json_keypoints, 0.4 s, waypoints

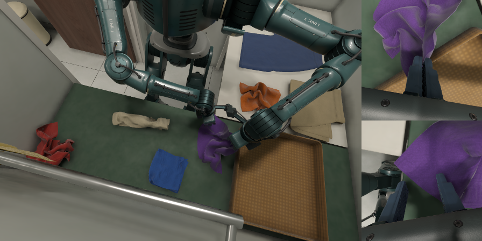R 287 235 810, -10 23 -97, 91 41 0, 43. L 403 340 934, -1 0 -100, -68 73 1, 2. Base. Camera 603 151 1530, -35 -5 -93, -26 96 5
{"right": {"points": [299.7, 206.6, 926.1, 258.5, 221.8, 810.0, 316.1, 247.6, 810.2]}, "left": {"points": [403.6, 339.5, 1054.4, 395.2, 348.2, 934.5, 410.4, 331.9, 934.3]}, "base": [0.0, 0.0, 0.000]}

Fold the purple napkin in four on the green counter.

{"right": {"points": [300.7, 208.2, 918.9, 259.6, 223.5, 802.8, 317.3, 249.4, 803.0]}, "left": {"points": [402.1, 330.3, 1051.9, 392.5, 340.1, 932.0, 410.0, 321.4, 931.8]}, "base": [0.0, -0.1, 0.000]}
